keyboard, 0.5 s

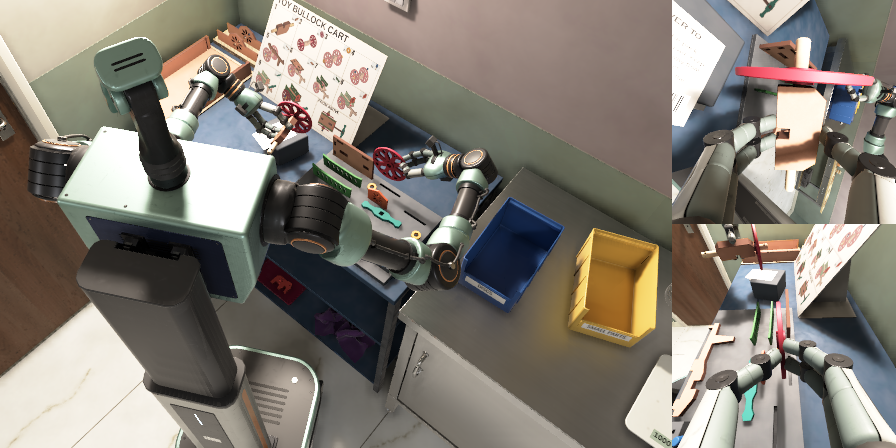R 195 1183 988, -63 57 53, 64 -1 77, 0, tips 0 -10 145, 12 6 147, -12 7 146. L -153 1186 1109, 72 61 -33, 55 -79 -26, 42, tips 0 45 146, 12 -14 146, -12 -14 146. Base. Camera 1367, 0 83 56, 100 0 0

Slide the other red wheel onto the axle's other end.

R> a83 r69 s37 i1 q5 j1 L> x15
